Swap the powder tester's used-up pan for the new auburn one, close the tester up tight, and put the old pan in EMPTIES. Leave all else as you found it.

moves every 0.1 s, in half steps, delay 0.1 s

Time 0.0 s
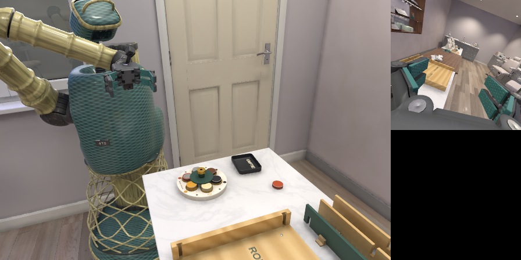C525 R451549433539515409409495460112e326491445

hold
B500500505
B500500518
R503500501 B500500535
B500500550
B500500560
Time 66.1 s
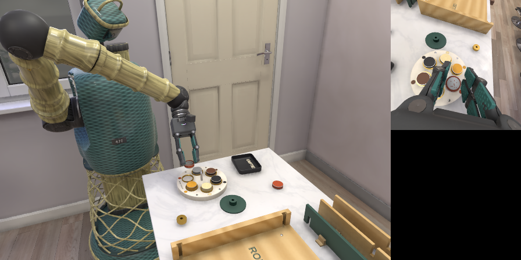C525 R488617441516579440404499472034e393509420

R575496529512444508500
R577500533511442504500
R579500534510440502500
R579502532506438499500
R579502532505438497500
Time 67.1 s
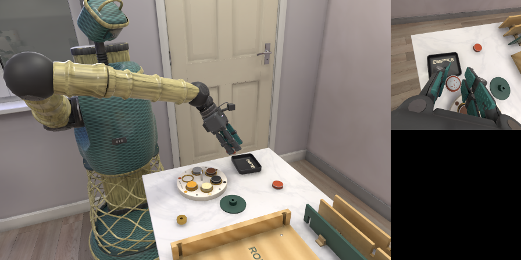C525 R530615458555583490480502402034e398531405

R565510527498452486500
R544522519499466487500
R524532513498480492500
R510532507
R503528503
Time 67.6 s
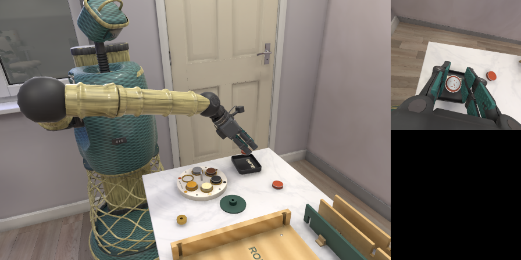C525 R542620463564577507512500401034e404545400

R500518500
R500510500
hold
hold
hold
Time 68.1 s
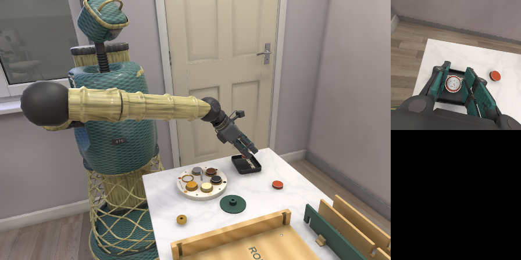C525 R542624463564577507512500401034e406547400

R500512500
R501528502e505524491
R501538502e507530492
R498540501e506524495
R499532503e505516496
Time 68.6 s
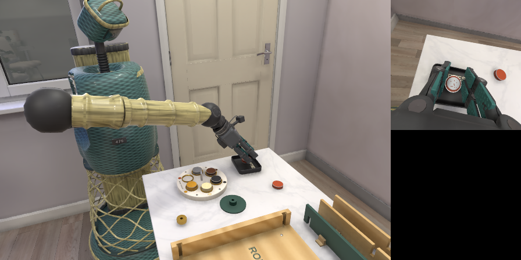C525 R543630463564577507512500401034e407551399

R501522502e505510497
R500512500e504506500
Re499504498
hold
R498502501500498500500
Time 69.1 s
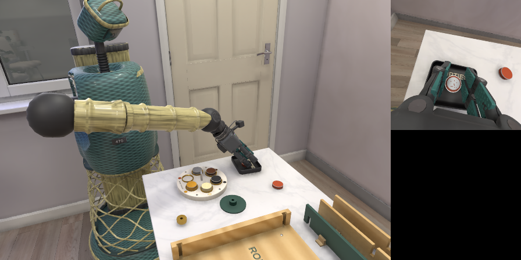C525 R543634463564576508512500401034e408554398

hold
hold
R500504500500500500511
hold
R500502500
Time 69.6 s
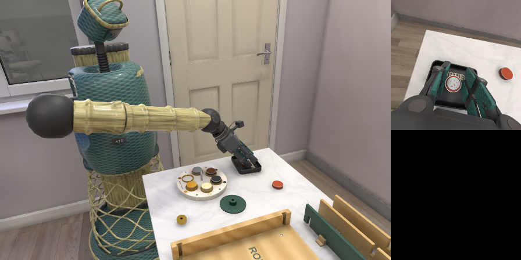C525 R542634463564576508512500401041e407555398

hold
hold
hold
R500484500
R500468500500502500510
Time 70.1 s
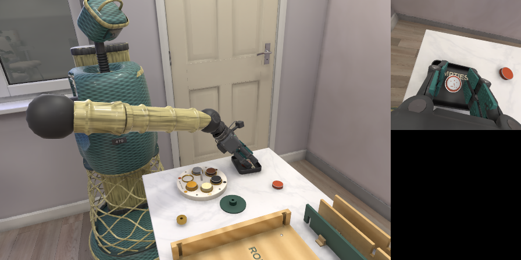C525 R542634463564576508512500401046e408555398

R505456491499508503500
R513454476499516503500
R530466451500532504500
R542484428500548504500
R547494417499554503500
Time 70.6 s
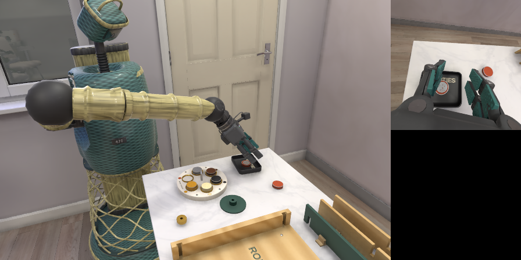C525 R547624455563578496494500400056e408547401

R548494414498556501500
R547492415499558498500
R547494419497556495500
R539498431495546494500
R529504447495536494500
